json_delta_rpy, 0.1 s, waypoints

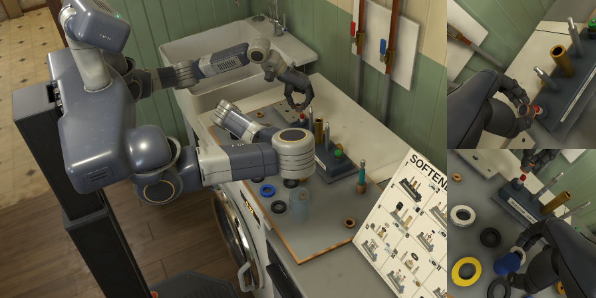R 434 24 934, 0 0 -100, 100 9 0, 43, tips 15 18 124, 24 76 125, 6 76 125, -10 40 66, -21 39 60. L 609 119 991, -1 0 -100, -90 43 1, 17, tips 15 -31 124, 24 -62 125, 6 -63 125, -10 -43 56, -22 -41 51. Base. Camera 44 -940 1839, 20 74 -64, 92 -37 -15

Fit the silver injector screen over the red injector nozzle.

{"right": {"position": {"x": -0.1, "y": 0.2, "z": 0.0}, "rotation": {"roll": 0.0, "pitch": 0.0, "yaw": 0.4}, "thumb": {"thumb_x": 0.2, "thumb_y": -0.4, "thumb_z": -0.1}, "index": {"index_x": 0.0, "index_y": -0.3, "index_z": -0.2}, "middle": {"middle_x": 0.0, "middle_y": 0.1, "middle_z": 0.0}, "ring": {"ring_x": 0.0, "ring_y": 0.1, "ring_z": -0.6}, "little": {"little_x": -0.6, "little_y": 0.1, "little_z": -0.4}}, "left": {"position": {"x": 5.3, "y": -7.6, "z": -5.8}, "rotation": {"roll": -0.2, "pitch": -0.3, "yaw": 0.0}, "grip": 0.02, "thumb": {"thumb_x": 0.6, "thumb_y": -9.2, "thumb_z": -2.5}, "index": {"index_x": -0.7, "index_y": 4.1, "index_z": -0.7}, "middle": {"middle_x": -0.1, "middle_y": 4.5, "middle_z": -1.9}, "ring": {"ring_x": -0.1, "ring_y": -0.3, "ring_z": -0.1}, "little": {"little_x": 0.9, "little_y": 0.9, "little_z": 0.6}}, "base": {"forward": -0.4, "left": -0.2, "turn_left": 0.0}}
